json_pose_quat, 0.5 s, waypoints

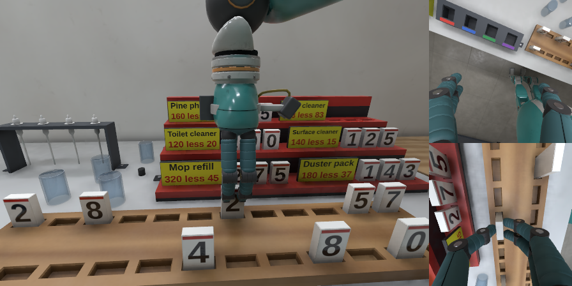R 418 -149 65, -4 1 -100, -95 30 4, 9, tips 0 -15 145, 12 12 147, -12 12 147. L 361 320 295, 0 0 -100, 0 -100 0, 126, tips 0 75 145, 12 -74 147, -12 -74 147. Base. Head -21 18. Camera 195 -33 215, 89 -34 -31, -36 -93 0
{"right": {"position": [0.418, -0.149, 0.065], "rotation": [0.013, 0.589, -0.808, -0.014], "gripper": 0.009, "thumb": [0.000, -0.015, 0.145], "index": [0.012, 0.012, 0.147], "middle": [-0.012, 0.012, 0.147]}, "left": {"position": [0.361, 0.320, 0.295], "rotation": [0.001, -1.000, 0.000, -0.002], "gripper": 0.126, "thumb": [0.000, 0.075, 0.145], "index": [0.012, -0.074, 0.147], "middle": [-0.012, -0.074, 0.147]}, "base": [0.000, 0.000, 0.000], "head": [-0.367, 0.314]}

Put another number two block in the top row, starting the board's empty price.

{"right": {"position": [0.441, -0.213, 0.136], "rotation": [0.013, 0.590, -0.808, -0.014], "gripper": 0.000, "thumb": [0.000, -0.002, 0.140], "index": [0.012, 0.002, 0.142], "middle": [-0.012, 0.002, 0.142]}}
